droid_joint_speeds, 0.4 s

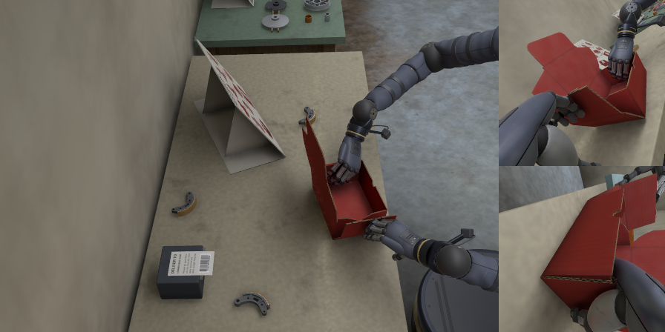R joints 46 39 -67 90 76 -36 -75, 575 -90 23, 57 9 -81, -15 99 0, 6, tips 14 35 124, 20 55 125, 5 57 124, -12 59 121, -27 56 110. L joints -8 26 9 118 72 -59 -44, 464 214 101, 34 -35 -87, -62 62 -49, 70, tips 15 -5 125, 21 -89 126, 4 -89 125, -12 -90 122, -27 -91 109. Torso joints 698. Base. Camera 666 1131 1251, 10 -72 -69, -100 -7 -7

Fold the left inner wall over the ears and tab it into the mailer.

[0.00, 0.00, 0.00, 0.00, 0.00, 0.00, 0.00, 1.00, 0.000, 0.000, 0.000, 0.000, 0.000, 0.000, 0.000, 0.000, 0.000, 0.000, 0.000, 0.000, 0.000, 0.000, 0.000, 0.45, -0.04, -0.30, -0.37, 0.48, -0.22, -0.46, 0.27, 0.000, 0.000, 0.000, 0.000, 0.000, 0.000, 0.000, 0.000, 0.000, 0.000, 0.000, 0.000, 0.000, 0.000, 0.000, 0.002, 0.000, 0.000, 0.000]
